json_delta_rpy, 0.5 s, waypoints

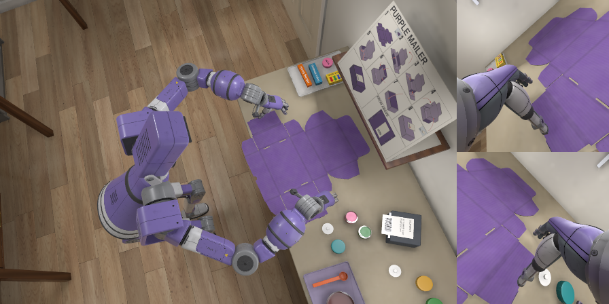R 652 -252 75, -13 -3 -99, 95 26 -14, 96, tips 15 -12 123, 21 106 124, 4 106 125, -13 107 122. L 609 195 75, -14 1 -99, -99 8 14, 96, tips 15 12 123, 21 -106 124, 4 -106 125, -13 -107 122. Base. Camera 435 -516 1599, -4 37 -93, 95 -28 -15

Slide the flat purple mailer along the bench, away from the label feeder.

{"right": {"position": {"x": -2.9, "y": 1.3, "z": -35.9}, "rotation": {"roll": -0.5, "pitch": 0.0, "yaw": 0.5}, "thumb": {"thumb_x": 0.0, "thumb_y": 0.1, "thumb_z": 0.0}, "index": {"index_x": 0.0, "index_y": -0.1, "index_z": 0.0}, "ring": {"ring_x": 0.0, "ring_y": -0.1, "ring_z": 0.0}}, "left": {"position": {"x": -3.8, "y": -1.4, "z": -36.1}, "rotation": {"roll": 0.3, "pitch": 0.1, "yaw": 0.2}}, "base": {"forward": -0.1, "left": -0.2, "turn_left": 0.0}}
